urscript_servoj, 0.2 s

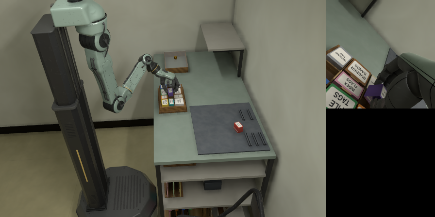R joints -54 0 116 -39 -95 41, 437 266 104, 9 -18 -98, 100 -2 9, 27, tips 20 33 149, 31 79 150, 8 79 150, -14 51 68. Torso joints 716. Base. Camera 359 -1313 1178, 1 79 -61, 100 -5 -5
servoj([-0.9367, 0.0015, 2.0285, -0.6879, -1.6514, 0.7092])
rq_move(196)
set_thumb([0.020, 0.033, 0.149])
set_index([0.031, 0.079, 0.150])
set_middle([0.008, 0.079, 0.150])
set_ring([-0.014, 0.051, 0.068])
set_torso([0.716])
set_base([0.000, 0.000, 0.0000])

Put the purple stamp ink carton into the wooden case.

servoj([-0.9572, 0.0298, 1.9917, -0.7253, -1.6909, 0.6819])
rq_move(229)
set_thumb([0.021, 0.041, 0.148])
set_index([0.031, 0.074, 0.149])
set_middle([0.008, 0.076, 0.148])
set_base([0.000, 0.000, 0.0002])
